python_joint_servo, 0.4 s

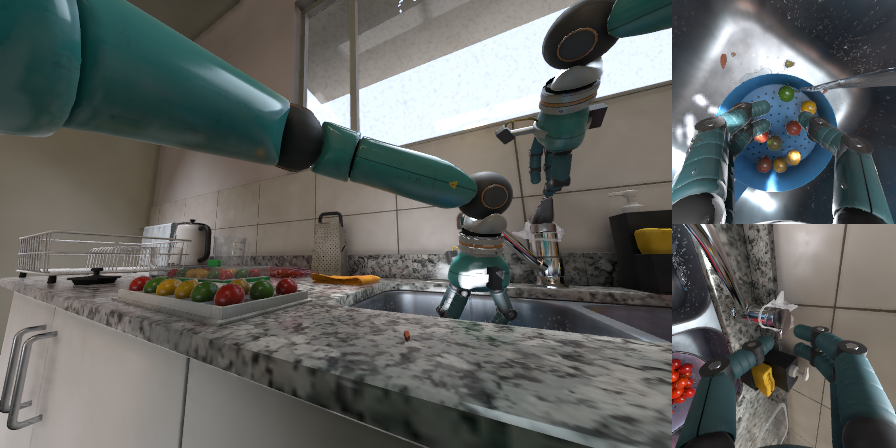R joints 137 59 -81 90 62 -73 68, 718 -111 372, 82 0 -57, 57 -1 82, 21, tips 0 -20 145, 12 19 147, -12 19 147. L joints 133 37 -103 78 -87 71 10, 628 32 99, 29 11 -95, 50 -86 5, 30, tips 0 24 146, 12 -23 146, -12 -23 146. Torso joints 350. Base. Head 29 -9. Camera 165 41 228, 86 48 15, 49 -87 0
right.servo_j([2.392, 1.022, -1.408, 1.565, 1.085, -1.270, 1.179])
right.gripper.move(0.021)
right.move_thumb(0.000, -0.020, 0.145)
right.move_index(0.012, 0.019, 0.147)
right.move_middle(-0.012, 0.019, 0.147)
left.servo_j([2.320, 0.646, -1.796, 1.366, -1.518, 1.235, 0.174])
left.gripper.move(0.030)
left.move_thumb(0.000, 0.024, 0.146)
left.move_index(0.012, -0.023, 0.146)
left.move_middle(-0.012, -0.023, 0.146)
torso.move(0.350)
base.move(0.000, 0.000, 0.000)
head.move(0.507, -0.155)

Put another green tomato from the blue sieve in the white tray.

right.servo_j([2.391, 1.023, -1.408, 1.565, 1.085, -1.269, 1.179])
right.gripper.move(0.022)
right.move_index(0.012, 0.018, 0.146)
right.move_middle(-0.012, 0.018, 0.146)
left.servo_j([2.299, 0.583, -1.803, 1.281, -1.533, 1.228, 0.217])
left.gripper.move(0.031)
